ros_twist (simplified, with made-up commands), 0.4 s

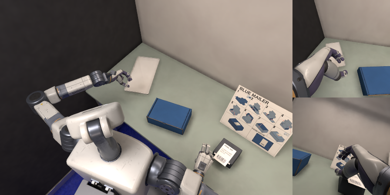R 360 -283 143, 83 12 -55, 56 -23 79, 40, tips 15 19 124, 23 74 125, 6 75 125, -10 40 66, -22 39 60. L 566 248 273, 13 -56 -82, -97 -23 0, 35, tips 16 -22 125, 24 -71 125, 6 -72 126, -10 -40 66, -21 -39 60. Base. Camera -152 -334 1352, 49 32 -81, 40 -91 -12

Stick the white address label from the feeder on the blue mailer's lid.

right_twist: {linear: {x: -0.094, y: -0.138, z: -0.014}, angular: {x: -0.42, y: 0.08, z: -0.51}}
right_gripper: {position: 0.040}
right_thumb: {thumb_x: 0.000, thumb_y: 0.000, thumb_z: 0.000}
right_index: {index_x: 0.000, index_y: 0.000, index_z: 0.000}
right_middle: {middle_x: 0.000, middle_y: 0.000, middle_z: 0.000}
right_ring: {ring_x: 0.000, ring_y: 0.000, ring_z: 0.000}
right_little: {little_x: 0.000, little_y: 0.000, little_z: 0.000}
left_twist: {linear: {x: 0.000, y: 0.000, z: 0.000}, angular: {x: 0.00, y: 0.00, z: 0.00}}
left_gripper: {position: 0.034}
left_thumb: {thumb_x: 0.000, thumb_y: 0.000, thumb_z: 0.000}
left_index: {index_x: 0.000, index_y: 0.000, index_z: 0.000}
left_middle: {middle_x: 0.000, middle_y: 0.000, middle_z: 0.000}
left_ring: {ring_x: 0.000, ring_y: 0.000, ring_z: 0.000}
left_little: {little_x: 0.000, little_y: 0.000, little_z: 0.000}
cmd_vel: {linear: {x: 0.000, y: 0.000}, angular: {z: 0.000}}
